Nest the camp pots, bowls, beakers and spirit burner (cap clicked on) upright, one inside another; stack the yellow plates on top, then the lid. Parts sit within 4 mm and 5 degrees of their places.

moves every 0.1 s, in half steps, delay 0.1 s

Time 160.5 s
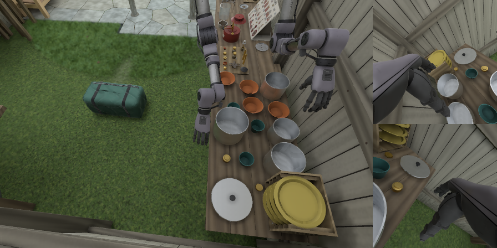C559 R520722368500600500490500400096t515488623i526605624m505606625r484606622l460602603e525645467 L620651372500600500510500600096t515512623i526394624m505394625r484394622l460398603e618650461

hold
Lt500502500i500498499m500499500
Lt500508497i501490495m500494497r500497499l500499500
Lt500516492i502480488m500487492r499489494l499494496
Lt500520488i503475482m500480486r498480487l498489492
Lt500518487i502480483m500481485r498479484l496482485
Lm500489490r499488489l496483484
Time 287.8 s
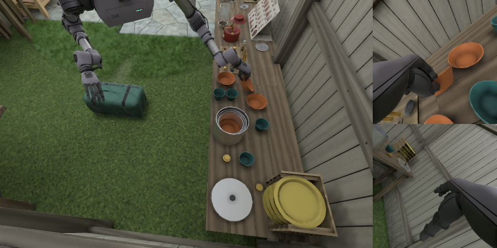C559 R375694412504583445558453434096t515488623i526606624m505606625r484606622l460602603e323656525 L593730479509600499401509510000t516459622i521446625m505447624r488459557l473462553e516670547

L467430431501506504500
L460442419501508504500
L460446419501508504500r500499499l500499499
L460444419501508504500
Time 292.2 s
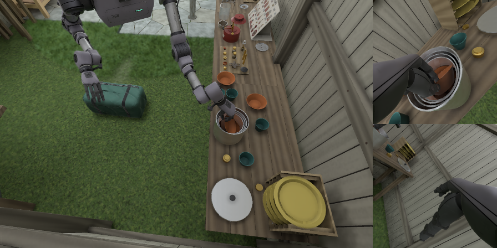C559 R375694412504583445558453434096t515488623i526605624m505606625r484606622l460602603e323656525 L552730395495600503407495535000t515460623i521447624m505448624r488457556l472460550e489670472

L500510500t500501500i500501500m500501500
Li500499500m500499500
hold
Lt500500499i500498500m500498500
hold
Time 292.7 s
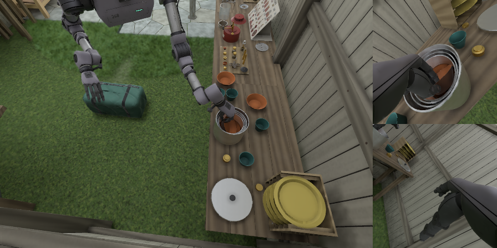C559 R375694412504583445558453434096t515488623i526605624m505606625r484606622l460602603e323656525 L552731395495600502407495535002t515463623i521446625m505446624r488457556l472460550e489670472

L502500500t500502500i500497500m500497500
L503500497t500503500i500497500m500496500
L507488496t500503500m500497500
L509466496t500502500
L513452495t500503500i500496500m500496500r500501502l500501502
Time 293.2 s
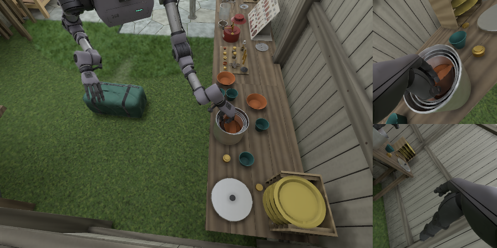C559 R375694412504583445558453434096t515488623i526605624m505606625r484606622l460602603e323656525 L553729395495600503407495535009t514466623i521443625m505443624r488457556l472460550e490669471

L517454494t500506501i501492501m500492501r500501505l500501504
L515466495i501492501m500492501r500501505l500501504
Lt500504501i501494500m500494501r500501506l500501505
Lr500501505l500501504
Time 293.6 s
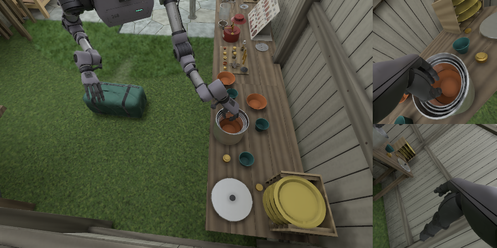C559 R375694412504583445558453434096t515488623i526605624m505606625r484606622l460602603e323656525 L556721393496600502407495535022t514472624i522435625m505435625r488458561l473461555e491668470

Lr500501504l500501504
L500500500t501501500
L500496510500496500500
L501490533500492500500r500500501
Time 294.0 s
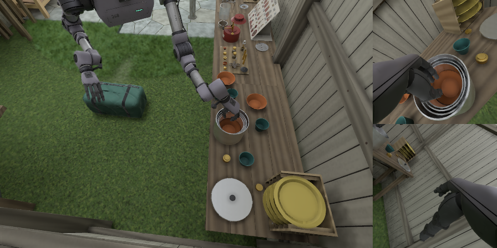C559 R375694412504583445558453434096t515488623i526606624m505606625r484606622l460602603e323656525 L556721394495600502406495535025t515473625i522433625m505433625r489460565l473462559e491669471

L500486559500488498500
L501480582499484496500
L500478594501480496500
L501480600501478496500
